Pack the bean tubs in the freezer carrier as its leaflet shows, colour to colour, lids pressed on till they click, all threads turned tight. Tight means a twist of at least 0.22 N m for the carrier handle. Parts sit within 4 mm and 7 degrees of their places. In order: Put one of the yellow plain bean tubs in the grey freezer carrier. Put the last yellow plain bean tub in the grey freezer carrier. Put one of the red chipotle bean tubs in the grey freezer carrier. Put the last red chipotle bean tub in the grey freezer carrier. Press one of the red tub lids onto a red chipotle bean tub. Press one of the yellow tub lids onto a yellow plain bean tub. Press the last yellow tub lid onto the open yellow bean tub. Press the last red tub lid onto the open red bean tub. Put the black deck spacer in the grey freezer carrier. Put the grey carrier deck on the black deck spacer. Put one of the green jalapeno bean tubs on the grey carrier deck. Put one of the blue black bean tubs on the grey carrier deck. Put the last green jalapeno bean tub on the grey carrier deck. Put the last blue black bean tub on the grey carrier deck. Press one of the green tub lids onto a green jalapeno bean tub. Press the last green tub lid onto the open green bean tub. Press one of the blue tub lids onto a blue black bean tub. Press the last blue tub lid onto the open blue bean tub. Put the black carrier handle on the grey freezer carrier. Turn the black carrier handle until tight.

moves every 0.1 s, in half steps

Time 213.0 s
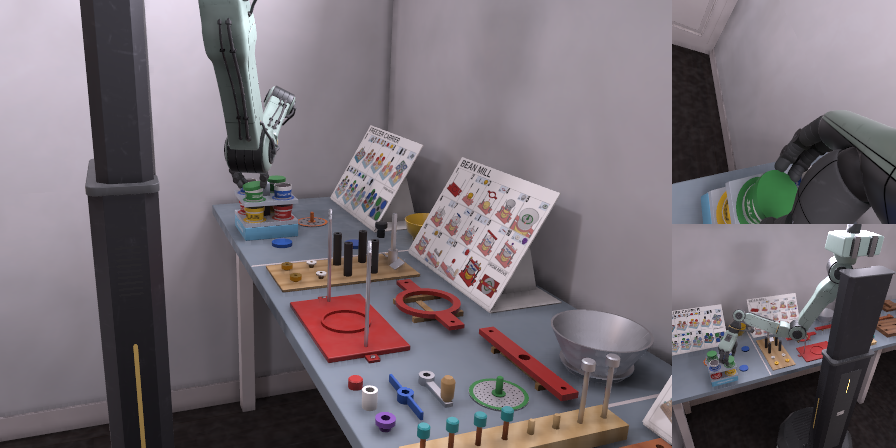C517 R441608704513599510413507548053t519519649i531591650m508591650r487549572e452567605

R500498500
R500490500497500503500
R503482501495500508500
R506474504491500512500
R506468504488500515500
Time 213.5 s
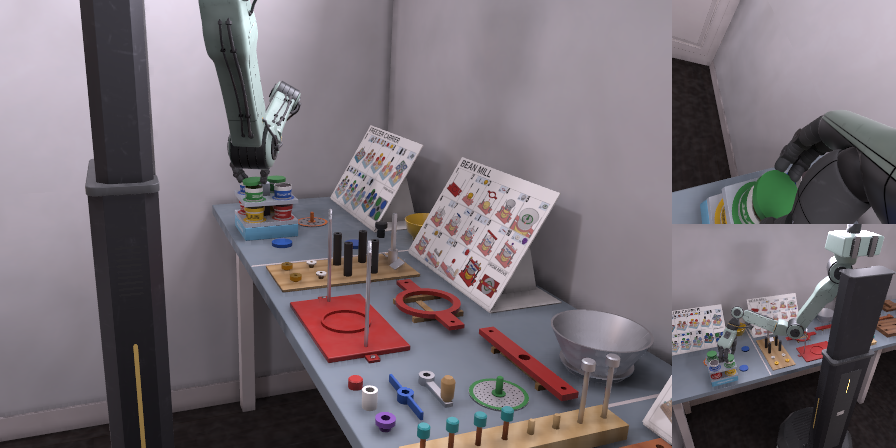C517 R441604704506600505412503548053t519519649i530591650m508591650r487549572e454565608

R508470504490500514500
R508476504493500511500
R505486502
R501494502498500501500
R500500500
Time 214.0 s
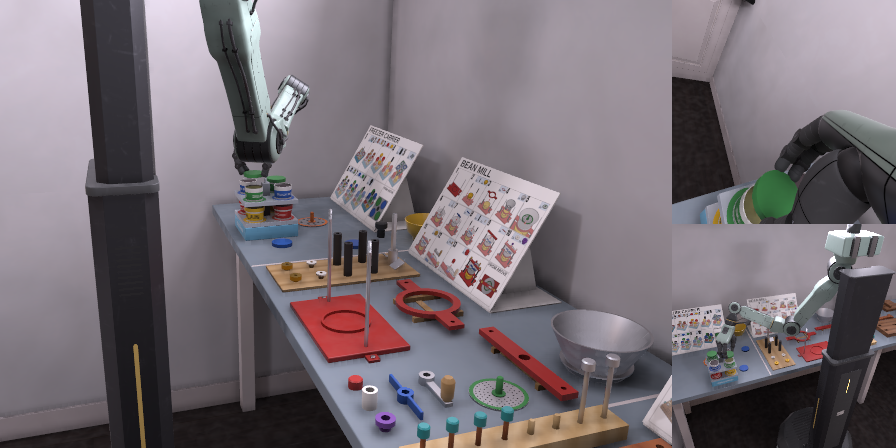C517 R442599705500600500412500548053t519519649i530591650m508591650r487549572e456562613

hold
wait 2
R497516499
R497530499
R499534498
R500530500
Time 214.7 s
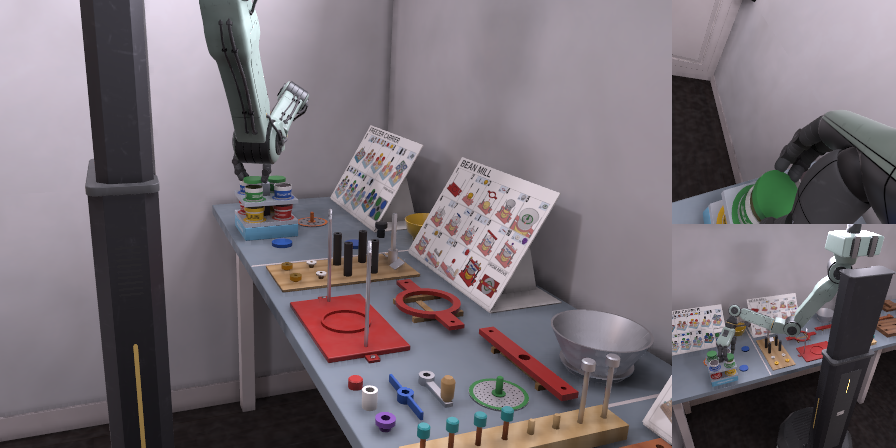C517 R441605705500600500412500548053t519519649i530591650m508591650r487549572e456563612

R500520500t499505500r500501499
R500510500
R500506500
R499506498
R499508498
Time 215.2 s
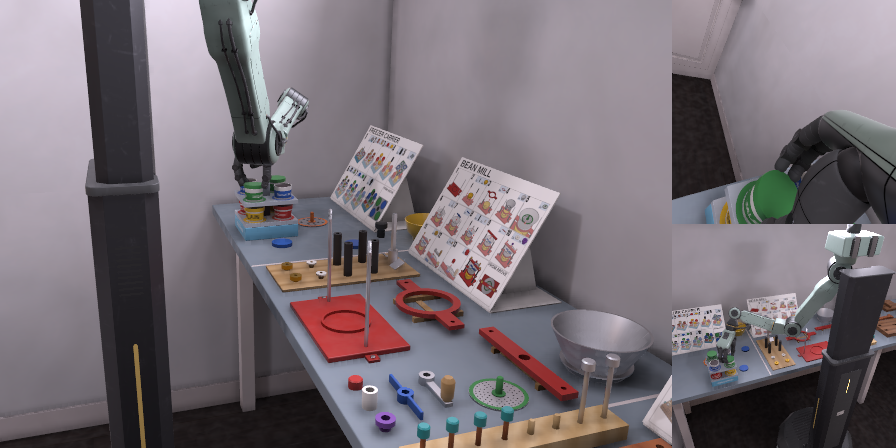C517 R441608705500600500412500548053t518519649i530591650m508591650r486550571e456563611

R500510500
hold
hold
R500488500
R500472500
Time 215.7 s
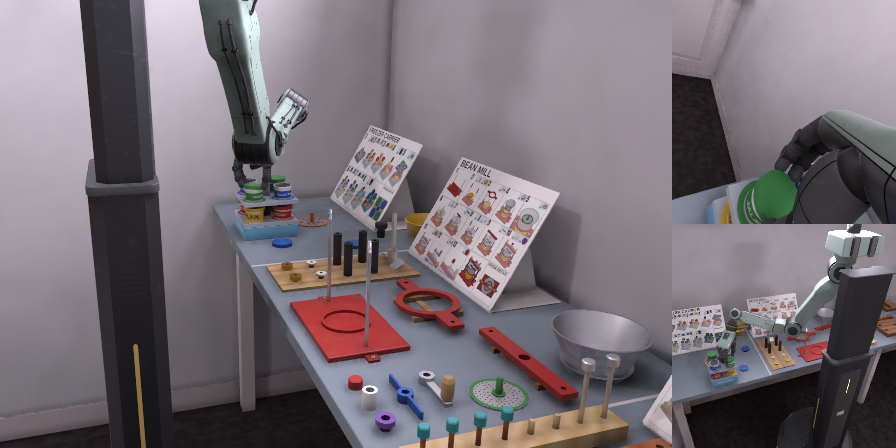C517 R441608705500600500412500548053t518519649i530591650m508591650r487550571e456563611

R500464500t501506499i500498500m500499500
R500464500
R500478500
hold
hold
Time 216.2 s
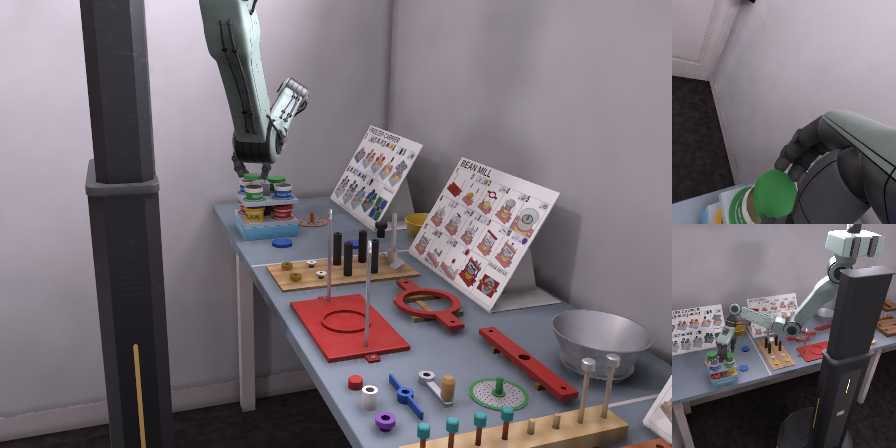C517 R441601705500600500412500548053t519520649i531592650m508592650r486550571e456563612

hold
hold
R501510497
R502522499
R500526500
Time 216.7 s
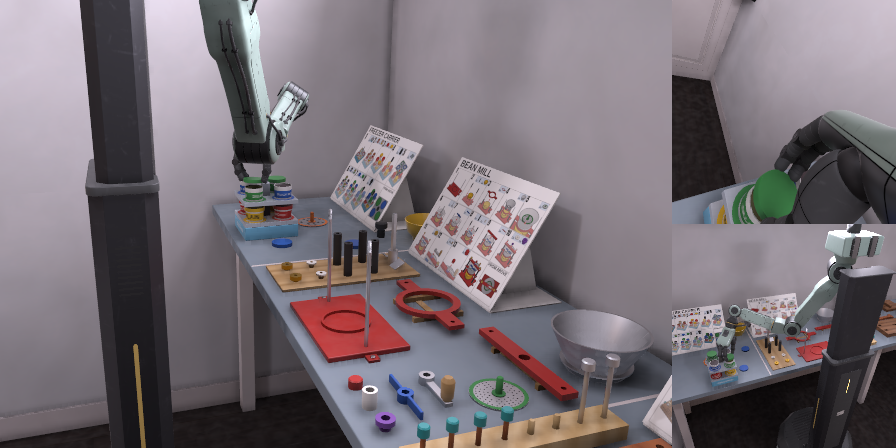C517 R442605705500600500412500548053t519520649i531592650m508592650r487550571e456563612

R500522500
R500516500
R500510500
R500506500
R500506500
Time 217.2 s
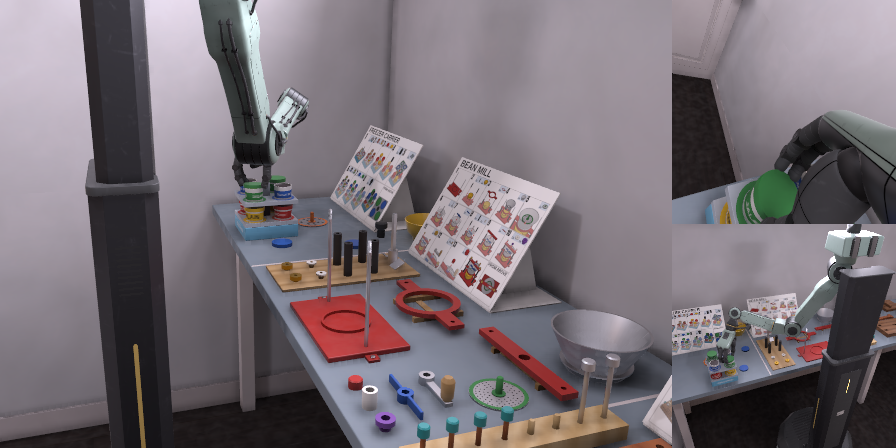C517 R442608705500600500412500548053t519520649i531592650m508592650r486550571e456563611

R500508500
R500510500
hold
R500504500
hold
hold
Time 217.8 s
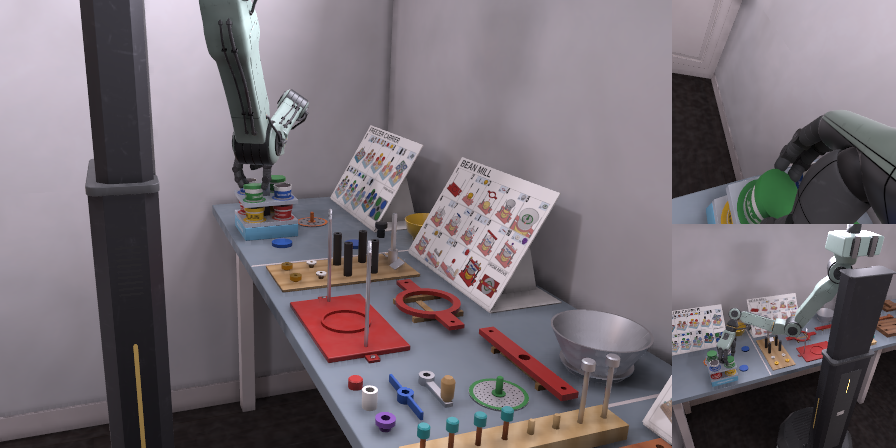C517 R442609705500600500412500548053t519520649i531592650m508592650r487550571e456563611

R500488500
R500472500
R500462500
R500464500
R500480500
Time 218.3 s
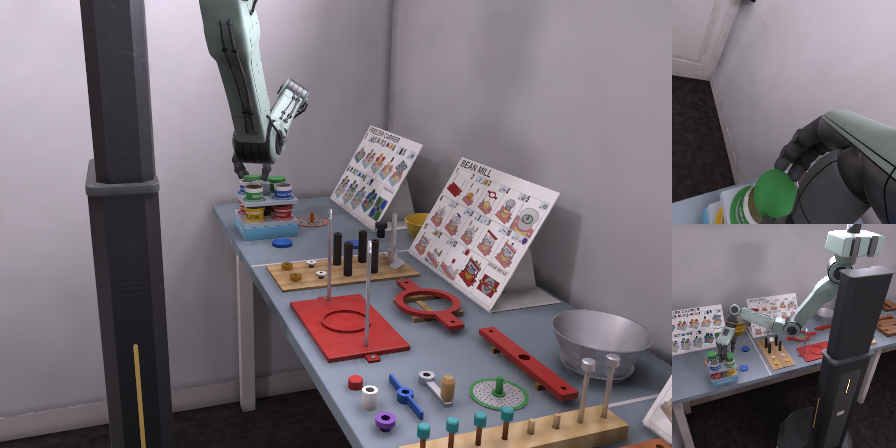C517 R441602705500600500412500548053t519520649i531592650m508592650r487550571e456563612

R500494500
R500500500498500501500
hold
R502498499
R501486497
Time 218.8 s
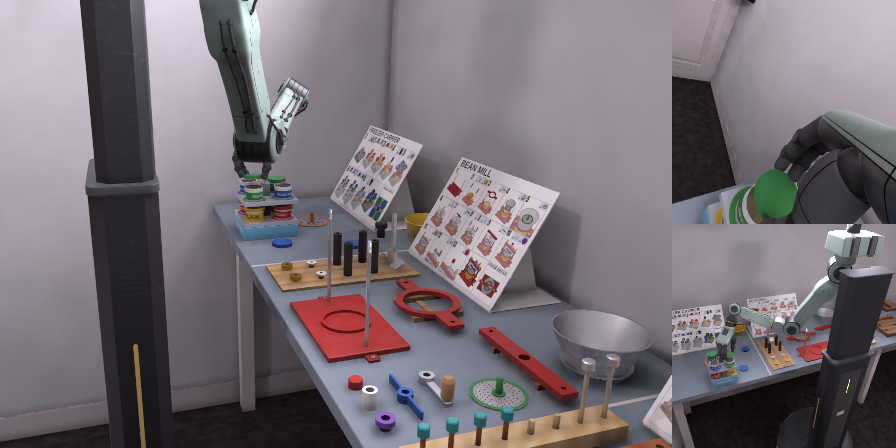C517 R442601705500600500412500548053t519520649i531592650m508592650r487550571e456562613

R501474497
R502478489
R508488476
R516508451
R523524434
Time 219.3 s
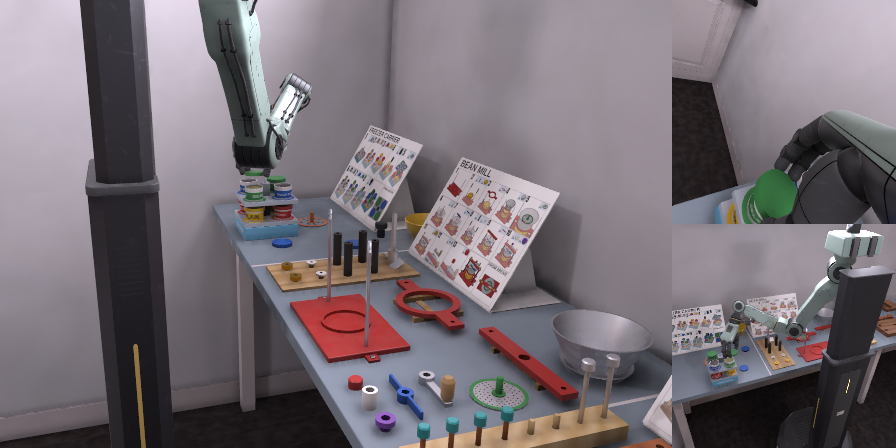C517 R444599697500600500412500548053t519520649i531592650m508592650r487550571e457565608

R528542420
R529554417
R525566423
R523576430
R521586441
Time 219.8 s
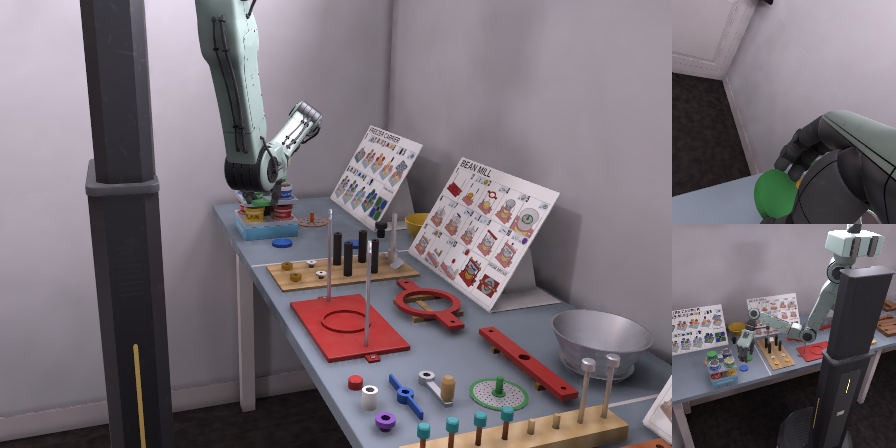C517 R452616676500600500412500548053t519520649i531592650m508592650r487550571e455573587

R517592453
R512594468
R508594480
R505582490
R502566493
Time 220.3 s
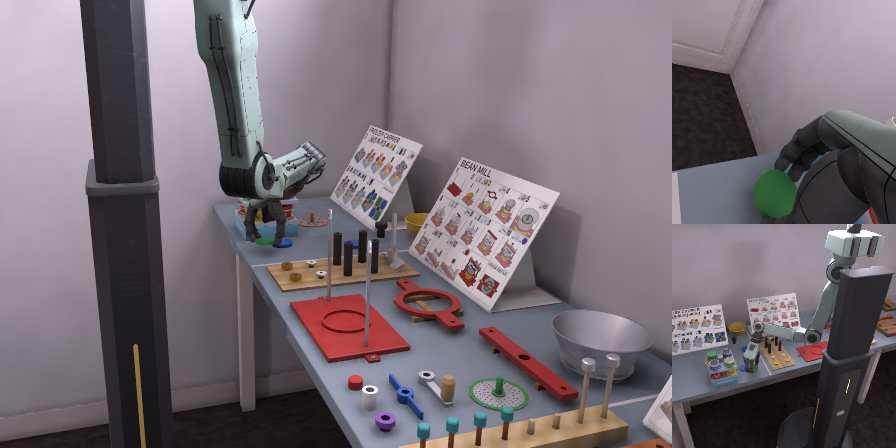C517 R454641670499600499412500548053t519520649i531592650m508592650r487550571e454575580

R501546497
R499530498
R500514500
hold
hold
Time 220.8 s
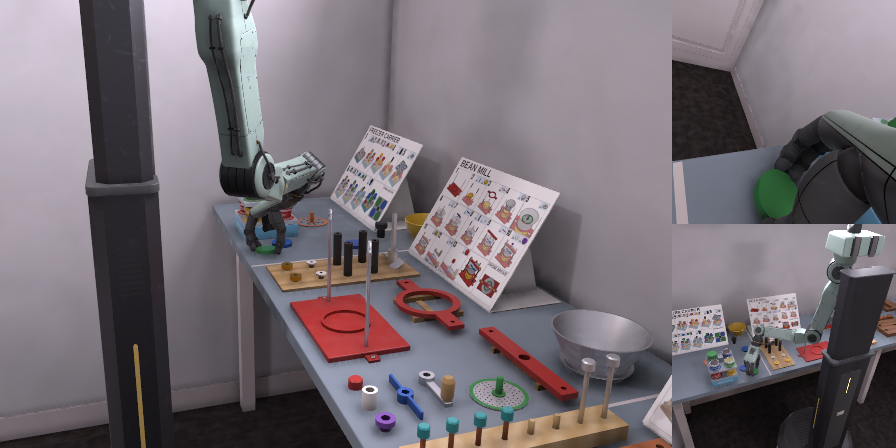C517 R454645670500600500412500548053t519519649i531592650m508591650r487550571e454575580

Rt500503500i499498500m500499500
Rt500501500i500501500m500500501
Rt500499500m500501500
R500508500
Rt500498500i500502500m500502500
R500506500t500498500m500502500
R499496498t500494500i500507500m500507500
R499484498500502500500t500489500i500512500m500512500r500499504
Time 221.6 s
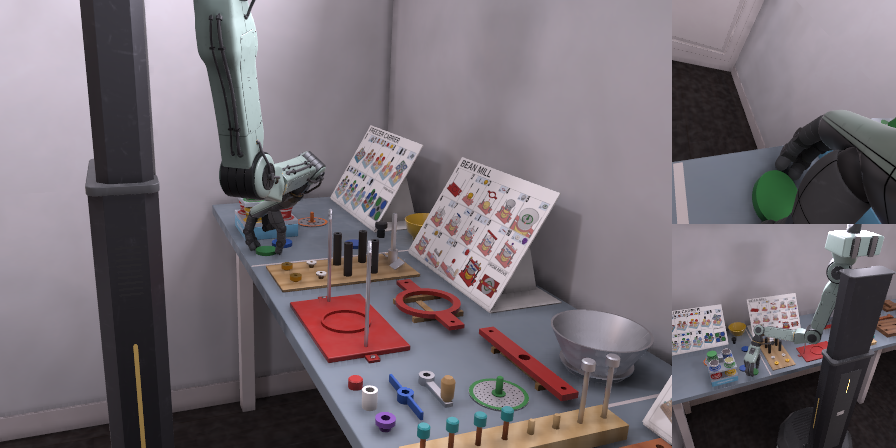C517 R454645670500600500412500548062t519515648i531597650m508596650r487550571e454575580

R500468500500506500500t500490500i500511500m500511500r500499506
R499458498500510500500t500495500i500505500m500505500r500499506
R499458498500512500500r500499504
R499462498500510500500r500499503
R500478500500506500500
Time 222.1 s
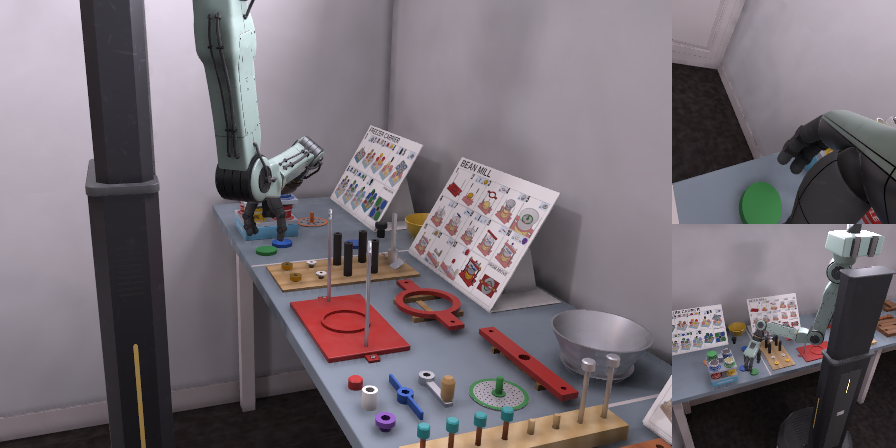C517 R454634669500600500417500555077t519508648i531604650m508604650r487548579e453576576

R500494500i500499500
hold
hold
R500518500t500504500i500496500m500497500
R498534501t500503500i500499500m500499500
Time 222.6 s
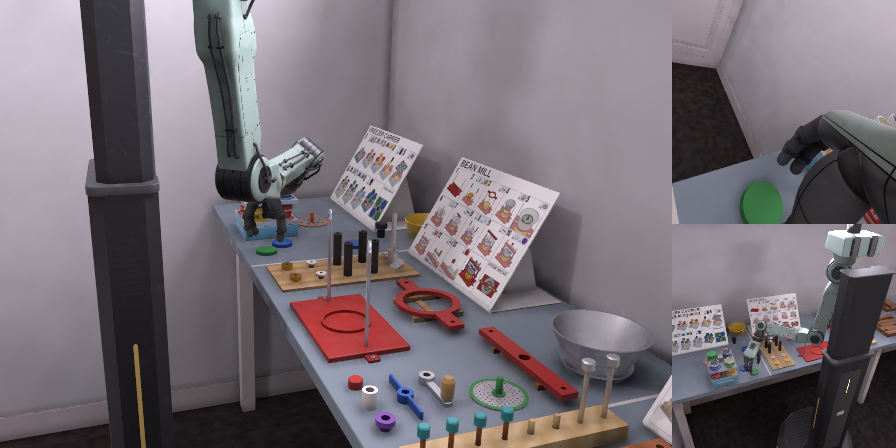C517 R454637669500600500417500556073t519510648i531602650m508603650r487548580e453576576

R498540501t500506500i500497500m500497500r500500497
R501536502t500502500i500498500r500501500
R500530500t500503500r500500501
R500522500t500505500i500497500m500497500r500500498
Rt500500501i500499500m500499500r500500501
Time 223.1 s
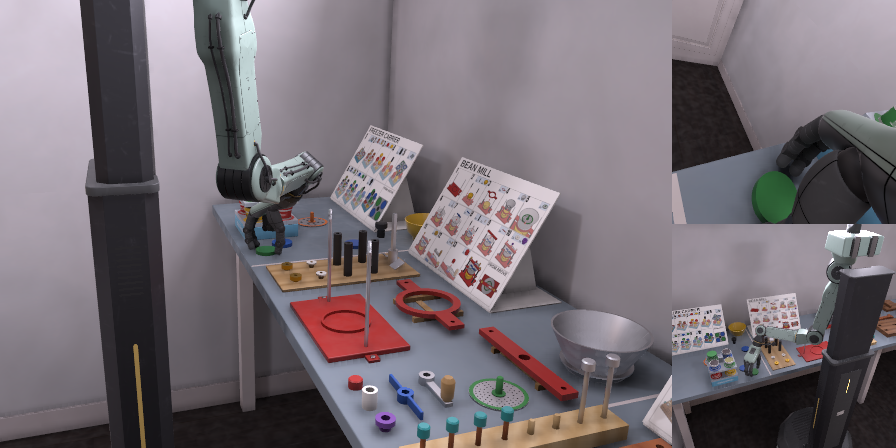C517 R454645670500600500417500556064t519516649i531599650m508599650r487549578e453575577

R500502500t500499500m500499500r500500501
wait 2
Rt500501500i500498500m500499500
R500502500t500505500i500495500m500495500
Rt500508500i500491500m500492500
Rt500511500i500489500m500489500
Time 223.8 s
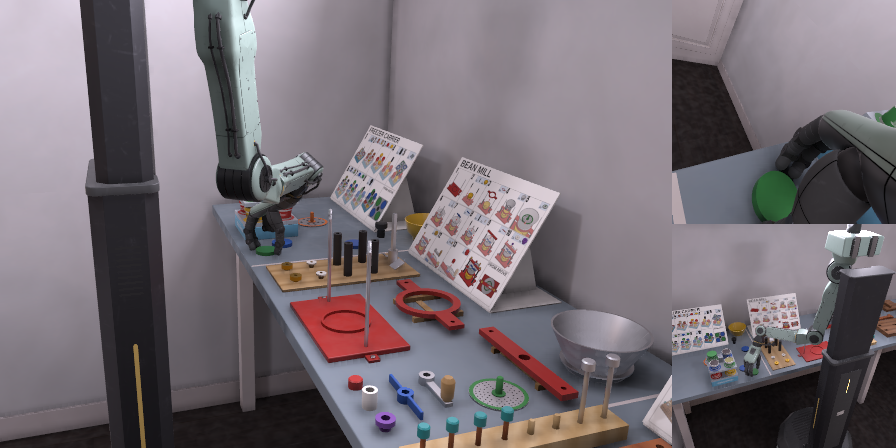C517 R454645670500600500417500556058t519517649i531594650m508595650r487548580e453575577

Rt500511500i500489500m500489500
Rt500501500i499500500m500501500
Rt501504499i499499499m500501499r500500497
R500500500i499500499r500500496
R500486500t501507499i500496499m500497499
